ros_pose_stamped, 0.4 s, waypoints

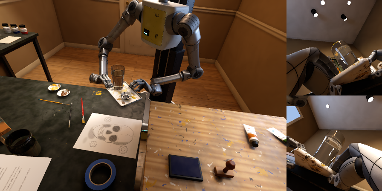R 502 51 5, 3 97 -24, 1 24 97, 0, tips 17 42 134, 25 57 135, 7 57 136, -12 65 130. L 395 149 7, 99 -10 -14, -13 1 -99, 27, tips 15 -29 134, 25 -72 135, 7 -73 135, -11 -72 131. Camera 880 789 609, -53 -57 -63, -77 63 8
right_pose: {position: {x: 0.5021, y: 0.0509, z: 0.0046}, orientation: {x: 0.013, y: 0.787, z: 0.617, w: 0.011}}
right_gripper: {position: 0.0000}
right_thumb: {thumb_x: 0.0171, thumb_y: 0.0418, thumb_z: 0.1340}
right_index: {index_x: 0.0247, index_y: 0.0572, index_z: 0.1354}
right_middle: {middle_x: 0.0074, middle_y: 0.0574, middle_z: 0.1357}
right_ring: {ring_x: -0.0118, ring_y: 0.0647, ring_z: 0.1303}
left_pose: {position: {x: 0.3947, y: 0.1488, z: 0.0067}, orientation: {x: -0.506, y: 0.558, z: -0.488, w: 0.441}}
left_gripper: {position: 0.0270}
left_thumb: {thumb_x: 0.0151, thumb_y: -0.0292, thumb_z: 0.1337}
left_index: {index_x: 0.0249, index_y: -0.0719, index_z: 0.1352}
left_middle: {middle_x: 0.0067, middle_y: -0.0729, middle_z: 0.1350}
left_ring: {ring_x: -0.0110, ring_y: -0.0725, ring_z: 0.1314}

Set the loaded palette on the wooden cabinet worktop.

right_pose: {position: {x: 0.5019, y: 0.0510, z: 0.0040}, orientation: {x: 0.015, y: 0.789, z: 0.615, w: 0.009}}
right_thumb: {thumb_x: 0.0091, thumb_y: 0.0668, thumb_z: 0.1237}
right_index: {index_x: 0.0223, index_y: 0.0441, index_z: 0.1298}
right_middle: {middle_x: 0.0063, middle_y: 0.0485, middle_z: 0.1317}
right_ring: {ring_x: -0.0110, ring_y: 0.0606, ring_z: 0.1286}
left_pose: {position: {x: 0.4006, y: 0.1487, z: 0.0070}, orientation: {x: -0.506, y: 0.558, z: -0.489, w: 0.440}}
left_gripper: {position: 0.0265}
left_thumb: {thumb_x: 0.0152, thumb_y: -0.0298, thumb_z: 0.1347}
left_index: {index_x: 0.0249, index_y: -0.0717, index_z: 0.1346}
left_middle: {middle_x: 0.0067, middle_y: -0.0725, middle_z: 0.1356}
left_ring: {ring_x: -0.0110, ring_y: -0.0719, ring_z: 0.1315}
